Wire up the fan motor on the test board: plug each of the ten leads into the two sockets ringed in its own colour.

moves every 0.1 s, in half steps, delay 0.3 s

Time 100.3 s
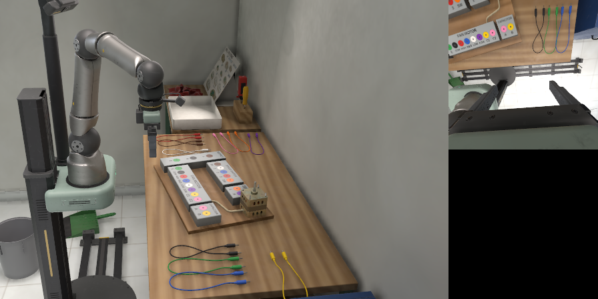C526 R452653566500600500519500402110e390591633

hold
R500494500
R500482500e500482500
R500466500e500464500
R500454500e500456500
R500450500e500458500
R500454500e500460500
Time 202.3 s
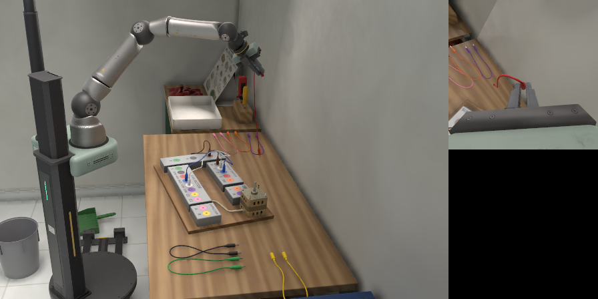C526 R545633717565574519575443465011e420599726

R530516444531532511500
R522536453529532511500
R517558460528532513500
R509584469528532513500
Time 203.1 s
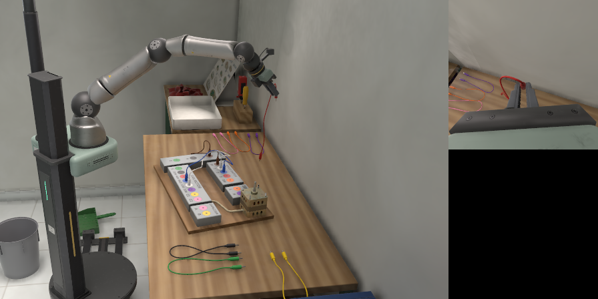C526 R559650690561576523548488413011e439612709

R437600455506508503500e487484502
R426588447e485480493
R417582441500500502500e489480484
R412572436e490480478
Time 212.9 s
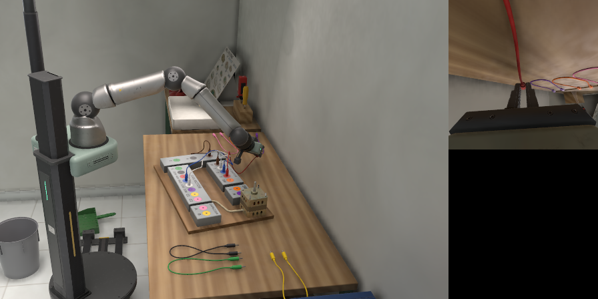C526 R550727718545565562416506554011e454639709

R408450482460460463500
R408452482459460465500
R408452482457458464500
R406452480455458464500
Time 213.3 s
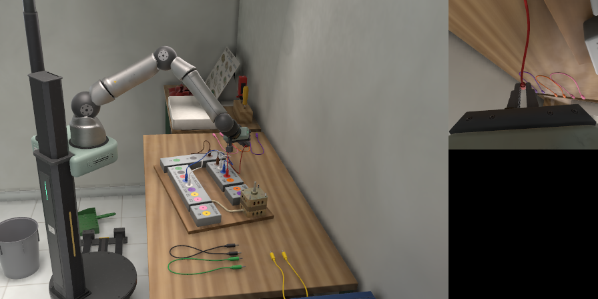C526 R533714715548567556412538529011e442619715

R406452480457458466500
R408452480457458468500e415432502
R411456475454458470500
R416462467452456469500
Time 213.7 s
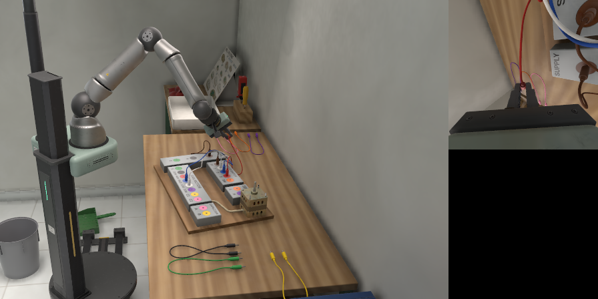C526 R513703710552570549425565486011e427601718

R429472451454456472500
R440484437454456474500
R451496421454456474500
R457504405453456476500
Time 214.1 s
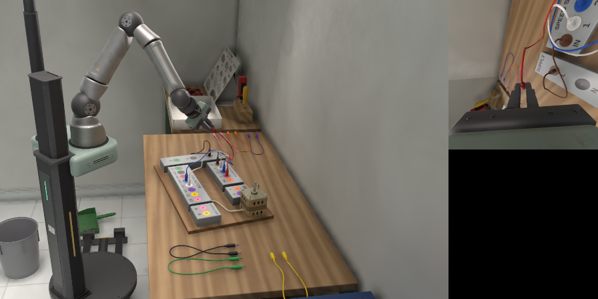C526 R493694705555573542453568443011e408587715

R465510399451456477500
R467514397451456477500e523506482
R467518399455460480500e535514484
R470524405458462483500
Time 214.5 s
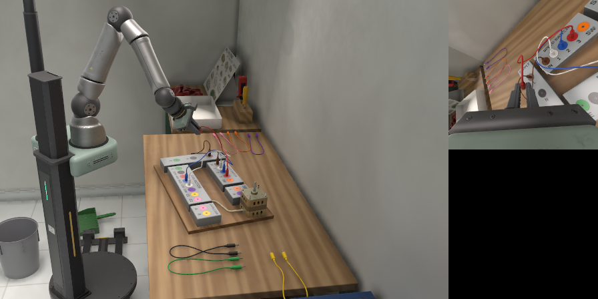C526 R483692690557574535485551415011e401582708

R472540414466468486500
R476554427475478492500
R483562444485488495500
R486558461492494497500
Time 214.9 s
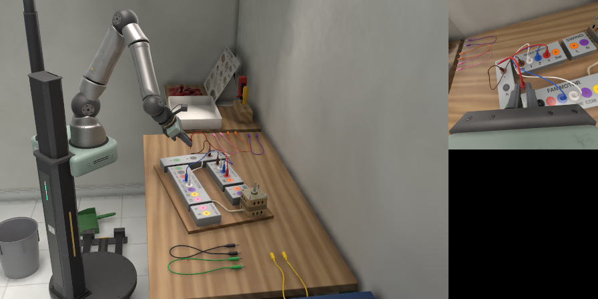C526 R474696666559576526524514404011e408585703

R492546476
R496530489498498500500
R499516496
hold
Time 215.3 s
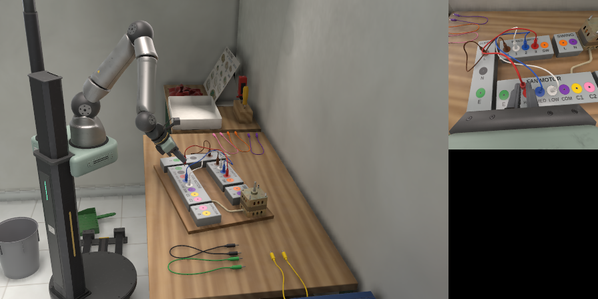C526 R470709653560577524536501407011e424595697

hold
hold
hold
R500512500
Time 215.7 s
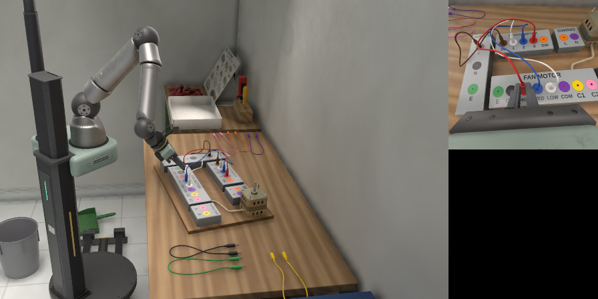C526 R469713651560577523537500407011e428598695

R502524498
R502526498
R500522500
hold
R500504500
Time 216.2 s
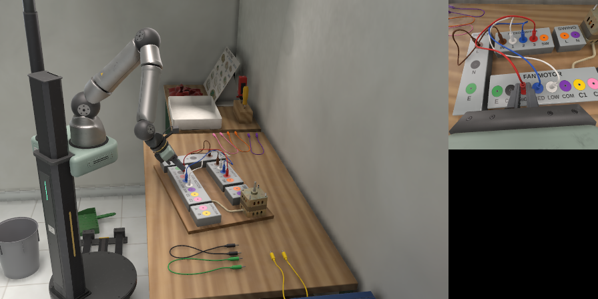C526 R469715651560577523537500407011e430600694

hold
hold
R500512500
R500520500
R500526500
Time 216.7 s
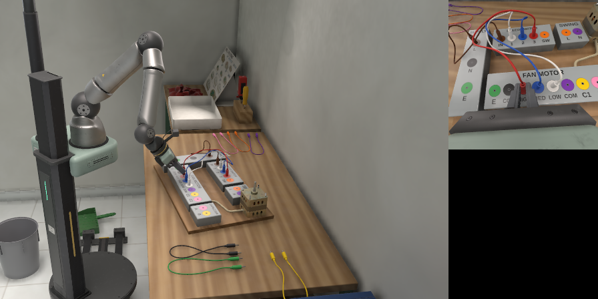C526 R470718651560576523537500407011e433603693

R500528500
R500524500
R500518500
R500508500
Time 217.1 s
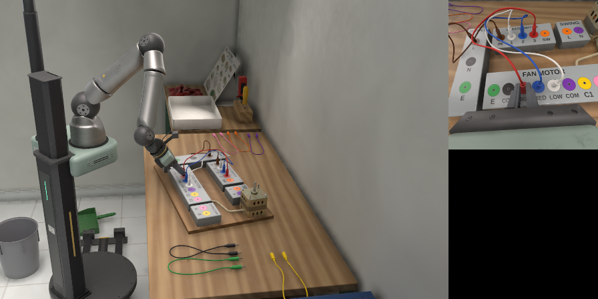C526 R470720651561576524537500407011e435604692

R500498500
R500496500
R500494500
hold
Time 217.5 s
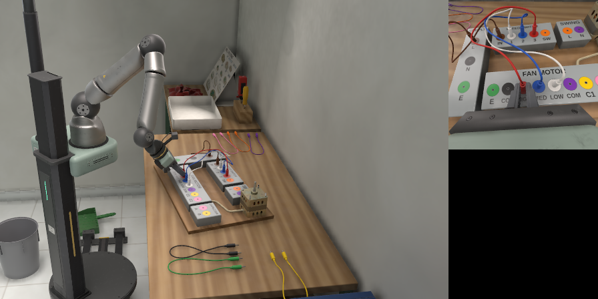C526 R470721651561575524537500407011e435605692

hold
R500496500500500498512
R500498500
R498502500
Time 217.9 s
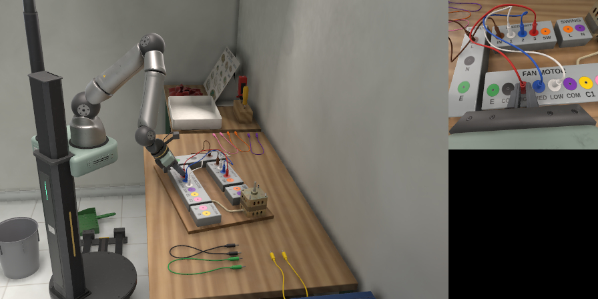C526 R470721651559577523537500407011e434604693

R498502500
R492490497
R487476496
R481458493e468468509
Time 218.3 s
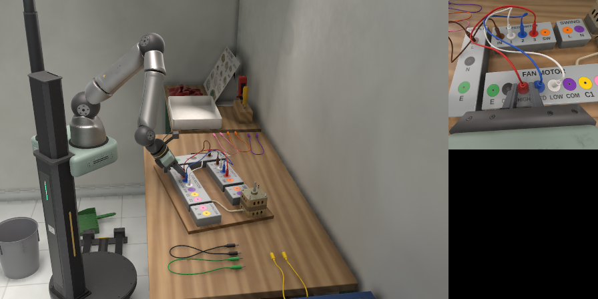C526 R470720651560576523537499407023e434604693

R479440492e452456510
R480424499504502503500e433442513
R485418507505504505500e420438519
R499430528511508508500e423448525
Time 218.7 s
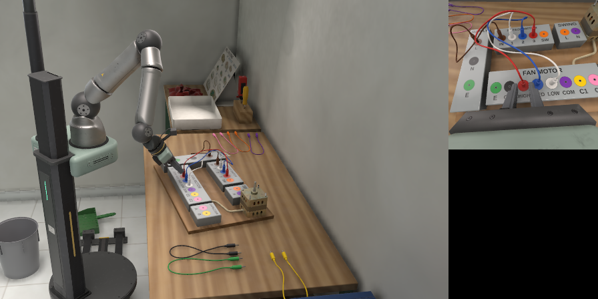C526 R468717650560576523537500407023e430600693

R516446549518512511500e434462529
R530466572527516519500e455480535
R539486592532520524500e477494539
R545498603534522526500e495502542
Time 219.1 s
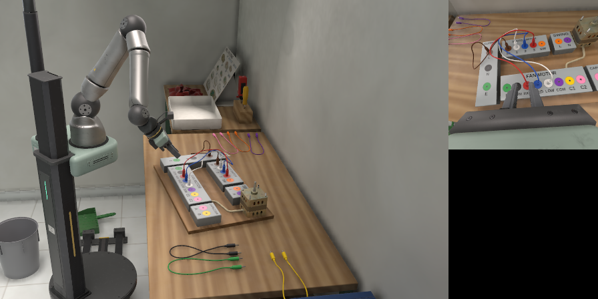C526 R464700651559577524534503406023e414587698

R544502609534524528500e507508544
R546504609533526530500e513514545
R546506609533526532500e517518543
R546506609531526534500e519522544
